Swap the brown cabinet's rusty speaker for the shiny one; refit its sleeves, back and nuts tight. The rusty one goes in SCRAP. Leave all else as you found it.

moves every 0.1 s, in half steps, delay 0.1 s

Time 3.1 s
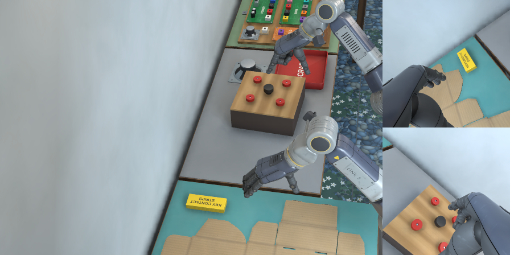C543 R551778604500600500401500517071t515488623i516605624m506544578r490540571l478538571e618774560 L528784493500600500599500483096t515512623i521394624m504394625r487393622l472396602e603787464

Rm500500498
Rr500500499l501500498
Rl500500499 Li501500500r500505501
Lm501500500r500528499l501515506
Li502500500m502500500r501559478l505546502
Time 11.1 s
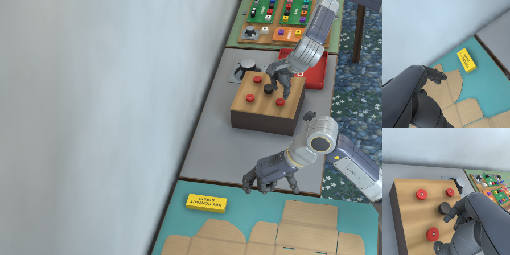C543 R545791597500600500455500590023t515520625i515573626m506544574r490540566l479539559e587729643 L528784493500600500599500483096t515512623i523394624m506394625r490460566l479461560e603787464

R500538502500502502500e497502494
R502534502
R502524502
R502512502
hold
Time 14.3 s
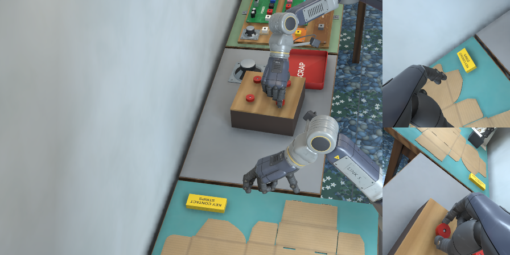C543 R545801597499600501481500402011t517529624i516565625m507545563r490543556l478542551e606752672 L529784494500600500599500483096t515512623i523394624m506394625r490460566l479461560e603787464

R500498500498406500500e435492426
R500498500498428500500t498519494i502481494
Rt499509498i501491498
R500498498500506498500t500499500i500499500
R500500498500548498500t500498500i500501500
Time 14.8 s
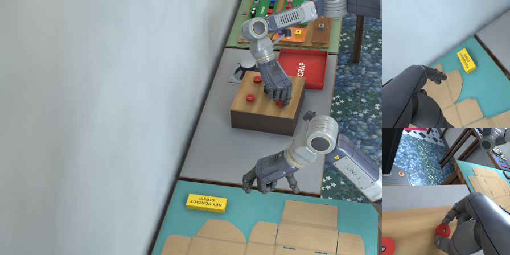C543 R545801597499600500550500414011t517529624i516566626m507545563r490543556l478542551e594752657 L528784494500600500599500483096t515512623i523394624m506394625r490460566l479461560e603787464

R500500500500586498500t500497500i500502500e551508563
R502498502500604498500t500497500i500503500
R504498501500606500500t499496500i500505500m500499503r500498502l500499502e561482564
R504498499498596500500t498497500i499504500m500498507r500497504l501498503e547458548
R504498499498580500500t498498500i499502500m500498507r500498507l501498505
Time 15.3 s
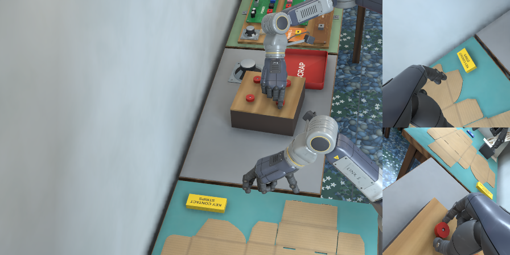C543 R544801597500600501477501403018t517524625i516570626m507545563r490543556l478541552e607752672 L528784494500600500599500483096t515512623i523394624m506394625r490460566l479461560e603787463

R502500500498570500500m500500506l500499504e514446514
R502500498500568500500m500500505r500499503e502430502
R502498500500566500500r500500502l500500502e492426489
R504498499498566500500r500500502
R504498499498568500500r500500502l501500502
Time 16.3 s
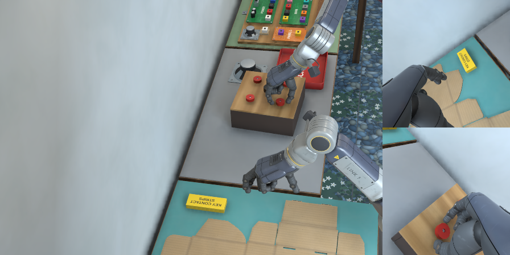C543 R545801597500600500400500509020t516522625i516572626m507543574r490540566l479539559e601731666 L528784494500600500599500483096t515512623i523394624m506394625r490460566l479461560e603787464

R502498500500608500500
R504500499500598498500t499505500i499494500e452522420
R504500499502578498500
R504500501502544498500t500505500i500493500e485488462
R504500501500500500500t500501499i500497499
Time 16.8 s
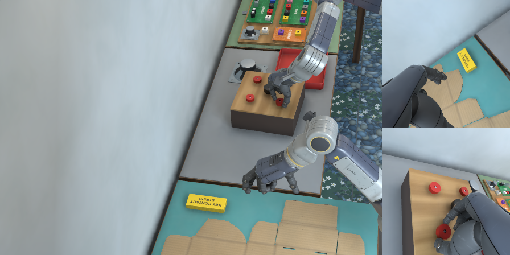C543 R544801597499600500447500585014t515526625i515568626m507543574r490540566l479539559e587735645 L528784493500600500599500483096t515512623i523394624m506394625r490460566l479461560e603787463

R504500501500458500500t501507498i501491497m499501499r500500499e514480524
R505500503500422498500t501513497i502486496m500500497r500500497l500500497
R502498502500400500500t501514497i503485496m500500497
R502498502498392500500t500516495i503484495m500500497r500500497
R502498502498394500500t500518494i503483494m500500497r500500497l501501498e564498584
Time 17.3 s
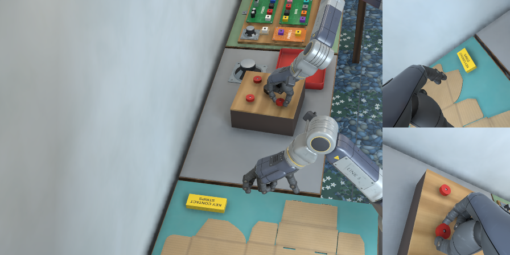C543 R545801597500600500415500552011t516528624i515564625m507543571r490540564l479539557e593729655 L528784494500600500599500483096t515512623i523394624m506394625r490460566l479461560e603787464

R502498500498402502500t500519494i503481494m500500497r500500497l501501498
R502500500500410500500m500500497r500500497l501501498e554496557
R502500502500420500500m500500497r500500497l500500498
R502498502498432500500t500516495i502483494m500500497l500500498
R502498502498436500500t500518494i502481493m500500497r500501498l500500498
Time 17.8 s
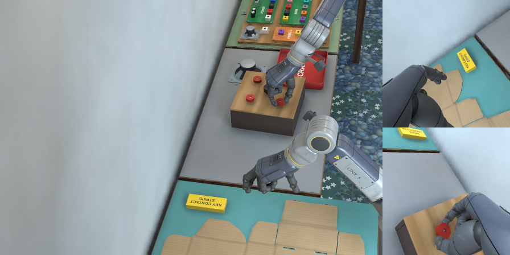C543 R545801597500600501406501465010t516529624i517564625m507544566r490540559l479540554e608728672 L528784494500600500599500483096t515512623i523394624m506394625r490460566l479461560e603787464

R500500502500436500500
R500498502500436502500t500516495i502483494m500501498r500501498l500501499
R500498500498436502500t500515496i502485496r499501499e501592506
R500498500500432500500t500518495i502483494m500501499r499501499l500501499e486602488
R502498502502420500500t499520494i502482494r500501499
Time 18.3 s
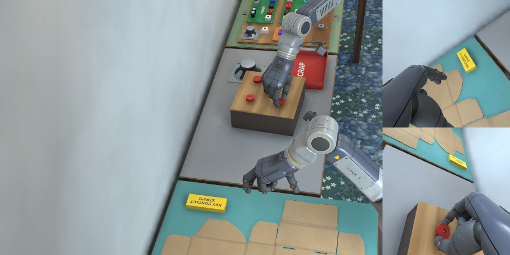C543 R545801597500600500443500418011t517528624i516564625m507544563r490541557l478541551e611742676 L528784494500600500599500483096t515512623i523394624m506394625r490460566l479461560e603787463

R502500502500410500500r500502499
R500500502500400500500t499519494e441518440
R500500500502396500500
R500498500502412500500
R502498500500434500500t498518495e455486442
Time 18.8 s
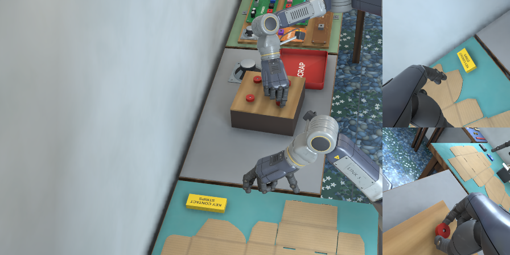C543 R545801597500600499526499403011t517529624i515564625m507545562r490543556l478542551e598753663 L528784494500600500599500483096t515512623i523394624m506394625r490460566l479461560e603787464

R502498500500462500500
hold
Rt497517495i503483494
Rt497516495
Rt497512496i502487496
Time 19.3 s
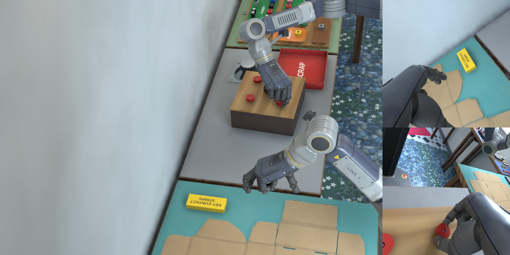C543 R545801597500600498554498416011t517529624i515564625m507545562r490543556l478542551e593752656 L528784494500600500599500483096t515512623i523394624m506394625r490460566l479461560e603787464

R500500500504514501500t499505499i501495499
R500500500504532501500t500499500i500501500
R500500502502564500500t500498500i499502500e537510549
R500500502502592500500t500497500i499503500
R505500503500604500500t500497500i500503500e565494572
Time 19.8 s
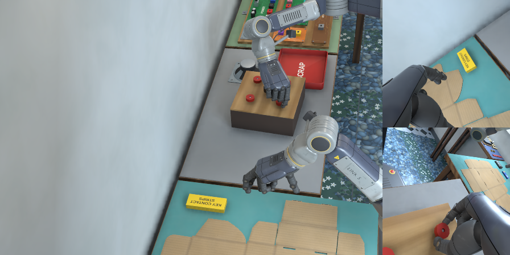C543 R544801597500600500530500405015t517526624i515567626m507545562r490543556l478542551e597753662 L528784493500600500599500483096t515512623i523394624m506394625r490460566l479461560e603787464

R504498501500604502500t499496500i500504500m500499505r500499502l500499501e559468562
R504498499500592502500m500498507r500498506l501498505e542452543
R504498499498578500500t498499500m500498507r500498504l500499504
R502500500500570500500m500500506r500497504l500499503e512438510
R502500500500568500500m500500502r500498504l501498503e497422494
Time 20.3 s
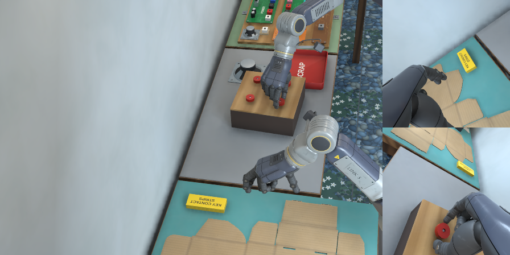C543 R545801597500600500444500417020t516522624i515571626m507543569r490541560l478540555e611744676 L529784494500600500599500483096t515512623i523394624m506394625r490460566l479461560e603787464

R502498500500566500500m500500502
R504498499498564500500m500500502l501499502e485452480
R502500500498566500500r500501502l500500501
R500498500500574500500
R500498500500582502500m499501501l500501501e453498456
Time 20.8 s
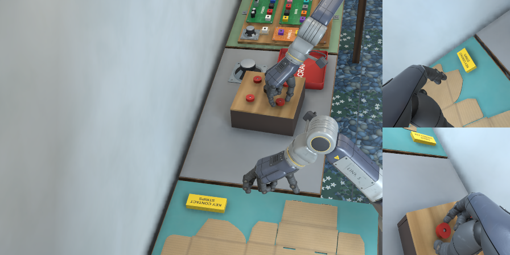C543 R545801597500600500406500466020t515522624i515571626m507543573r490539565l479538558e608729672 L528784494500600500599500483096t515512623i523394624m506394625r490460566l479461560e603787464

R500498500500592502500
R502498500500602500500l500501501e435506422
R502500500500608500500
R502500500500610500500t500502500i500497500e441522407
R504500499500594498500t500505500i500494500
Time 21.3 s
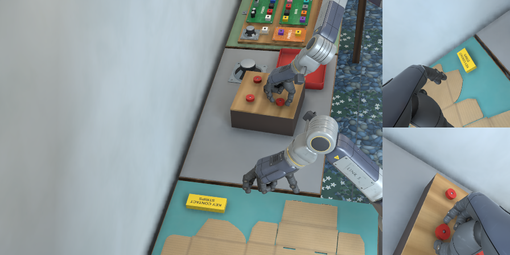C543 R544801597499600500415499553020t515522624i515571626m506543574r490540566l479539559e593731655 L528784494500600500599500483096t515512623i523394624m506394625r490460566l479461560e603787464

R506500501500570498500t500505500i500494500e472518443
R505500503500530498500t500505500i500494500
R502500502500488500500t500502500i500498500
R502500502500446500500t500504499i501494498
R502500502500412500500t500510497i501489496m500500497r500500497l500500498e535480564
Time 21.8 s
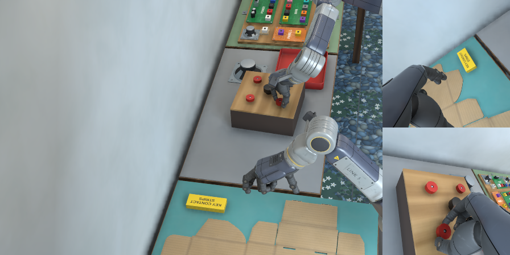C543 R544801597499600500447500585013t515527625i515566626m506543574r490540566l478539559e587733645 L528784493500600500599500483096t515512623i523394624m506394625r490460566l479461560e603787464

R502498502500396500500t500513496i502485495l501500497
R504498501500392500500i502487496m500500497r500500497e560486584
R504498501500396500500t500514496m500500497r500500497l501501498
R502498502500400500500i502487496m500500497r500500497l501500498e564488570
R502498502500408500500m500500497r500500497l500500498e551482545
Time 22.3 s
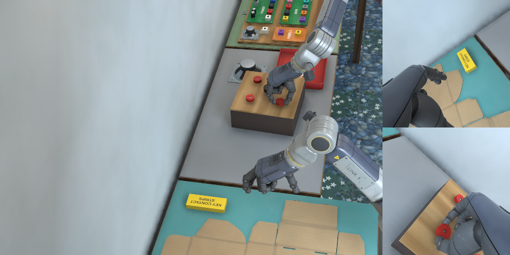C543 R545801597500600501400500507010t516529624i515564625m506544570r490540562l479540556e601729665 L528784494500600500599500483096t515512623i523394624m506394625r490460566l479461560e603787464

R503498504498424500500
R501498504498436500500t499512497i502486496m500500497r500501497l500500498e525506523
R501498504498440500500
R501498504500438500500m500500497l500501498
R498498502500438500500e499584510
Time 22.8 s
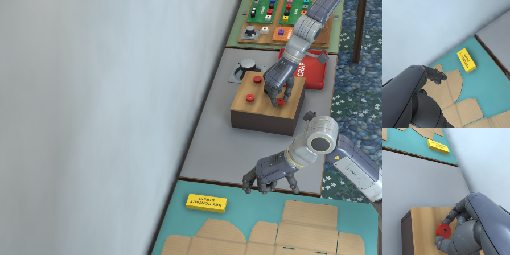C543 R545801597500600501421500439010t516529624i515565625m506544566r491541558l479540553e610729674 L528784493500600500599500483096t515512623i523394624m506394625r490460566l479461560e603787463

R498498502498436498500m500501498r499501499l500501499e494608501
R498498502498426498500e483616482
R498500502500414500500e466596458
R500498502500402498500t497513496r500501499l500501499
R500500502500396498500
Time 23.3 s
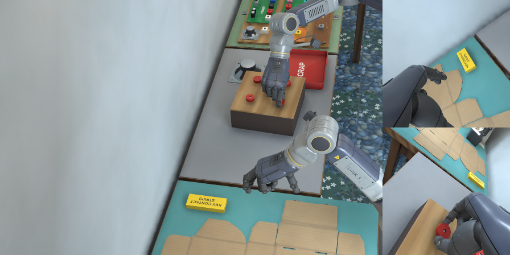C543 R545801597499600501478501403011t517528624i515564625m506545563r490542557l478541552e607755672 L529784494500600500599500483096t515512623i523394624m506394625r490460566l479461560e603787464

R500498502500402498500t498507498i501492498e435488426
R500498500500422498500t500501500i500499500r500499501l500499501
R500498500500458498500t500498500i500501500
R500498500500500500500t499497500i500502500
R502500502500540500500t499496500i500503500e523506531
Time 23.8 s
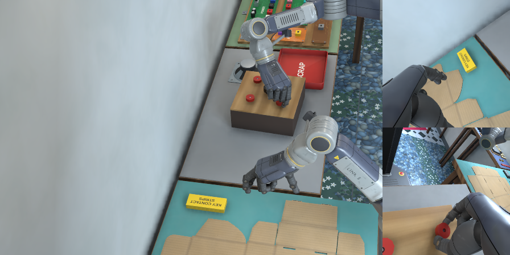C543 R545801597500600500550500414013t518528624i515566626m506545563r490541557l478541552e594754656 L528784494500600500599500483096t515512623i523394624m506394625r490460566l479461560e603787464

R504500501500578498500t499496500i500504500m500500502r500500502l501500501
R504498501500598500500t499497500m500499506l501498503e562510570
R502498502498602502500t498498500i500503500m500498507r500499505l501498503
R502498500498596500500m500498505l501499505e552484551
R504498497498586500500m500499504
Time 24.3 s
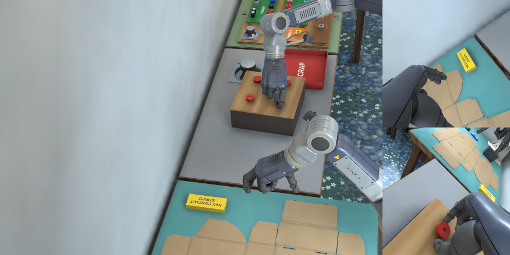C543 R544801597499600501482501402019t516523624i515571625m506543568r490541560l478539555e606756671 L528784494500600500599500483096t515512623i523394624m506394625r490460566l479461560e603787464

R502498500498578500500r500500502
R502498500498576500500m500500502r500500502l500500502e510474511
R504500499500576500500m500501502r500500502e497508496
R502500500500576500500r500500502
R500498500498582500500r500500502
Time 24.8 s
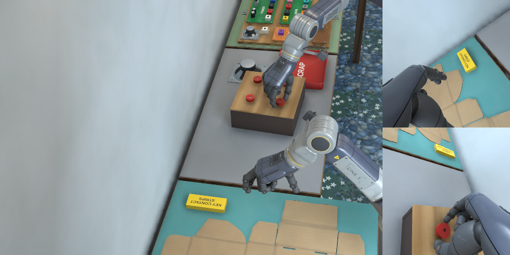C543 R545801597500600501419500442020t515522624i515572625m506542573r490540564l479539559e612751676 L528784494500600500599500483096t515512623i523394624m506394625r490460566l479461560e603787464

R500498500500590500500m500501501
R500500500500596500500
R500498500500602500500e434504431
R502498500500608500500
R502500500502610500500e432498404
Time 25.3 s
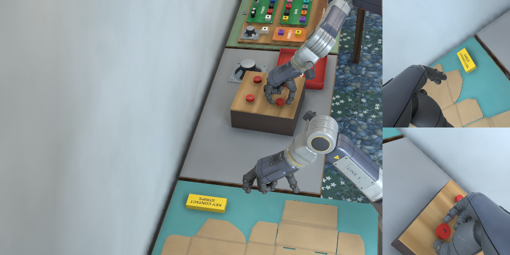C543 R545801597500600499403500524020t515522624i515572625m506543574r490540566l479539559e599752664 L528784494500600500599500483096t515512623i523394624m506394625r490460566l479461560e603787464

R504502501502602498500t500504500i500495500e441464409
R502498502502582500500e460454433
R502496502502552500500t500504500i500495500e478464457
R504498501500508500500t500504500i500495500
R504500501500468498500e510484525
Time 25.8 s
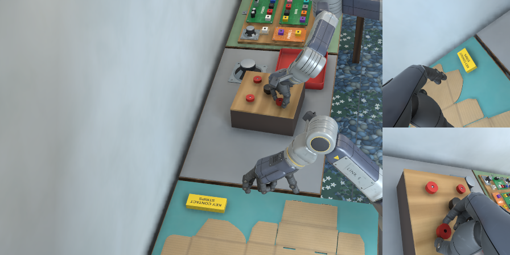C543 R544801597499600500452499588014t515526624i515568626m506544574r490540566l479539559e587746645 L528784493500600500599500483096t515512623i523394624m506394625r490460566l479461560e604787464

R502500502500428498500t500499500i500498499
R502500502500402500500t499504499i501493498m500500499r500500499l500500499e543480579
R502498502500394500500t500511497i502488496m500500497r500500497l501500497
R503498504500392500500t500515496i502487496e567488586
R502500502498398500500m500500497r500500497l501501497
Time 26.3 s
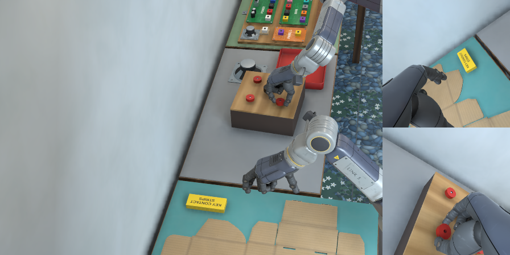C543 R545801597500600501407500537011t516527624i515564625m506544573r490540565l479539558e595741661 L528784494500600500599500483096t515512623i523394624m506394625r490460566l479461560e603787464

R502498502498404500500m500500497r500500497e563496562
R502498502498414500500i502488497m500500497r500500497l500500498
R502498502498424500500t499513497m500500497r500500497l500500498
R500498502498430500500m500500497r500500497l500500498
R500498502498430502500
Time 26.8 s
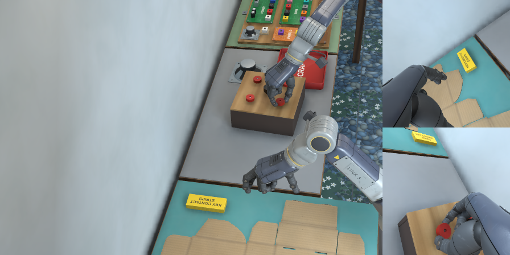C543 R545801597501600501412501453010t517529624i516565625m506544568r490540560l479540554e610740675 L528784494500600500599500483096t515512623i523394624m506394625r490460566l479461560e603787464

R500498502498430502500m500500497r500501498l500501498
R498498502500430500500
R498498500500422500500e476574471
R500500500500410500500t498512496i501487496m500501498r499501499l500501499
R500500502500400500500
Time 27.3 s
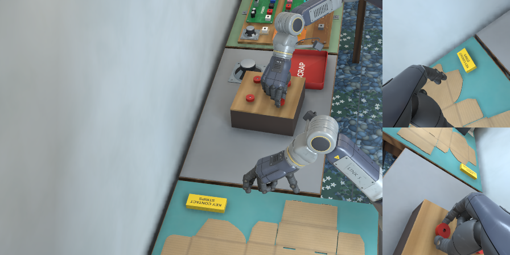C543 R545801597500600500462500408011t518528624i516564625m507544564r491541557l479541552e609753674 L528784494500600500599500483096t515512623i523394624m506394625r490460566l479461560e603787464

R500500502500394500500
R500498500500404500500t498506499i501493499e435486426
R500498500502426500500t500500501i501500500m500499501
R500498500502452500500t500498500i501501500r501500500
R502500500502478500500t499497500i500502500
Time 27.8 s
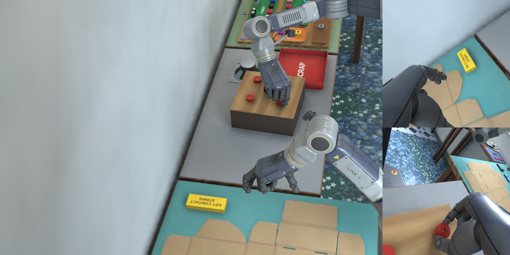C543 R545801597499600500547500411012t518528624i515565626m507545563r490541557l478542551e594754657 L528784494500600500599500483096t515512623i523394624m506394625r490460566l479461560e603787464

Rt499496500i500503500
Rt499496500i500504500m500500503r500499502l500499502
Rt499497500m500500506l501498503
Rt498498500m500500506r499499506l501498505
R502498502500502500500i499501500m500500506r499500504l500500504
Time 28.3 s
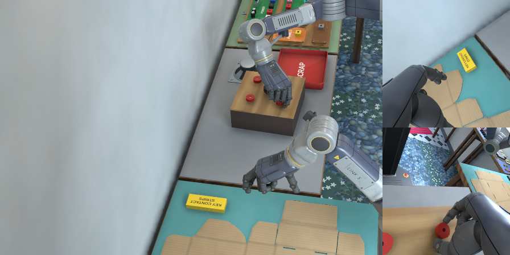C543 R545801597500600500555500416019t517523625i516570625m507544567r491540558l478540553e592754654 L528784494500600500599500483096t515512623i523394624m506394625r490460566l479461560e603787464

R502498502500516500500m500500505r500500503l500500502
R502498502500536500500m500500502r500500502l500500502e520506529
R505500503500566500500m500500502r500500502
R505500503500594500500r500500502l500500502e560516570
R502498502498602502500r500500502e564506568
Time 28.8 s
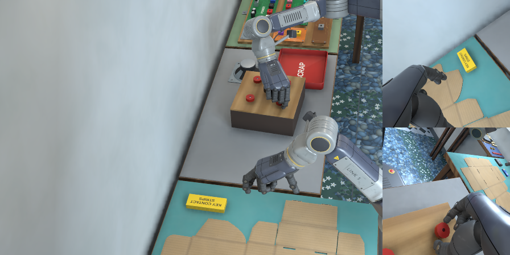C543 R545801597500600501529501404020t515522625i515571625m507543573r490540564l478540558e598756662 L528784493500600500599500483096t515512623i523394624m506394625r490460566l479461560e603787464

R502498502498598502500
R502498500498590500500r500500501l501500501e542480541
R502498500498582500500
R502498500498576500500
R502500500500574500500
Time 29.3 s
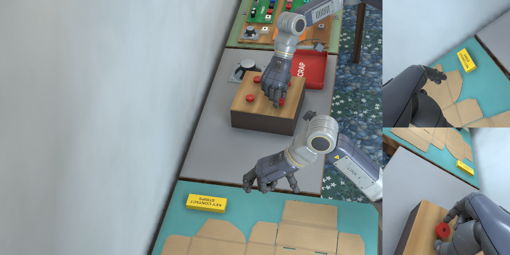C543 R545801597500600501443500418020t515522625i515571625m507543574r490540566l479540559e611752676 L528784494500600500599500483096t515512623i523394624m506394625r490460566l479461560e603787464

R502500500500574500500
R502498500500576500500
R502498500500582500500
R500498500500588500500
R500498500500596500500
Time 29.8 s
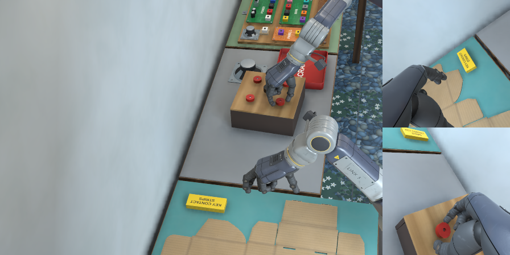C543 R545801597500600501403501477020t515522625i515571625m507543574r490540566l479540560e607747673 L528784494500600500599500483096t515512623i523394624m506394625r490460566l479461560e603787464

R500500500500604502500e431506423
R500500500500608502500
R502500500500610500500t499501500i500499500e438500406
R504500501500596498500t499506500i500495500e452472420
R504498501502572498500t500506500e467460438
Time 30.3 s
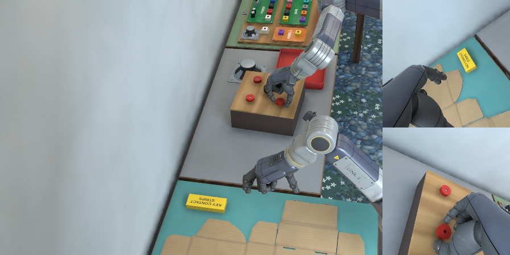C543 R544801597499600499427500568020t515522625i515571625m507543574r490540566l479540560e591749653 L528784494500600500599500483096t515512623i523394624m506394625r490460566l479461560e603787464

Rt500505500i500494500e483468466
R502498502500492500500i500497499
R502500502500450500500t500507498i501493498m500500499r500500499l500500499
R502500502500416500500t501512497i502488497m500500497r500500497l500500497e533480564
R502498502500398500500t501514496i502486496
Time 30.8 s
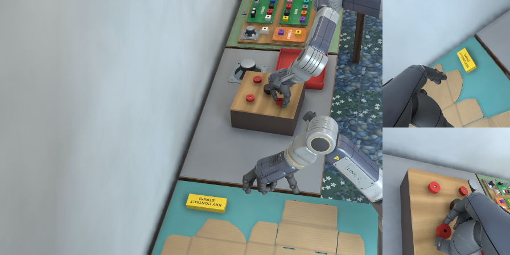C543 R544801597500600500437500578012t515528625i515566625m507543574r490540566l479540559e588741649 L528784493500600500599500483096t515512623i523394624m506394625r490460566l479461560e603787464

R502498502500392500500t501514496m500500497r500500497l501500497e563486592
R502498502500396500500t500515496i502487496m500500497r500500497
R502498502500404500500m500500497r500500497l500500498e564494570
R502500502498412500500m500500497r500500497l500500498
R502498502498420500500
